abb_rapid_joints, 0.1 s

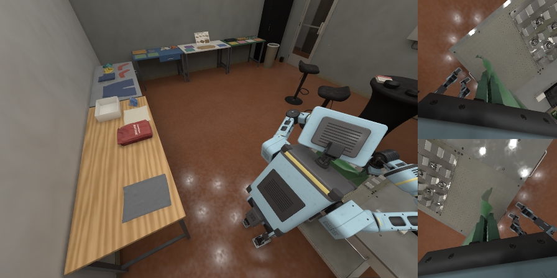R joints 131 33 -84 110 -81 97 -55, 459 -121 332, 20 0 -98, -73 -67 -15, 5. L joints 127 34 -78 111 96 -101 118, 457 129 332, 21 0 -98, 64 -76 14, 5. Torso joints 442. Base. Camera -663 -175 1187, 28 63 -72, 91 -41 0
T_ROB_R: MoveAbsJ [131.4,33.4,-84.3,109.5,-81.0,97.3,-54.7], vmax, fine, tool0;
T_ROB_R: g_MoveTo 4.9;
T_ROB_L: MoveAbsJ [126.7,34.4,-78.5,111.1,96.1,-101.3,118.0], vmax, fine, tool0;
T_ROB_L: g_MoveTo 4.9;
Set_torso [441.8];
Set_base [0.0,0.0,0.0];

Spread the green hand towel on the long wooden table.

T_ROB_R: MoveAbsJ [131.4,33.5,-84.3,109.6,-81.1,97.3,-54.7], vmax, fine, tool0;
T_ROB_R: g_MoveTo 0.0;
T_ROB_L: MoveAbsJ [126.7,34.5,-78.5,111.1,96.1,-101.3,118.2], vmax, fine, tool0;
T_ROB_L: g_MoveTo 0.0;
Set_base [-0.2,0.2,0.0];
